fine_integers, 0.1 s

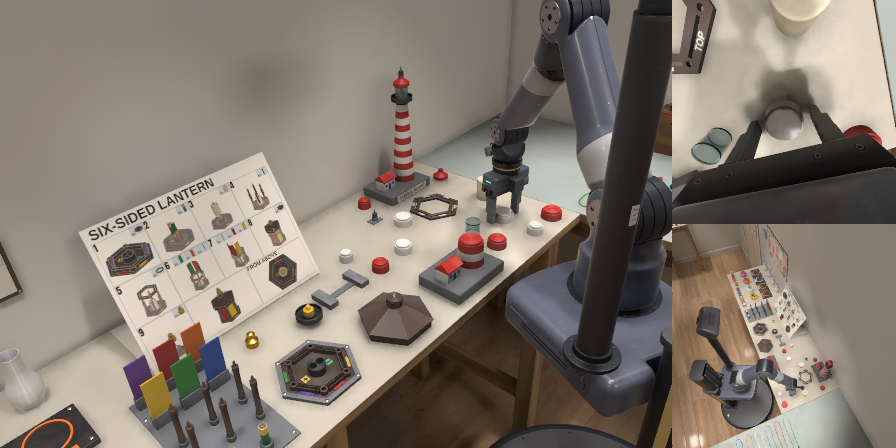R 452 -22 16, -1 1 -100, 20 -98 -1, 70. Base. Camera -595 733 772, 82 -25 -52, -34 -94 -8
45242,-2248,1577,-31188,-3203,73,7038,0,0,0

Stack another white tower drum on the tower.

45305,-2215,1628,-31189,-3205,69,4138,2,-8,0
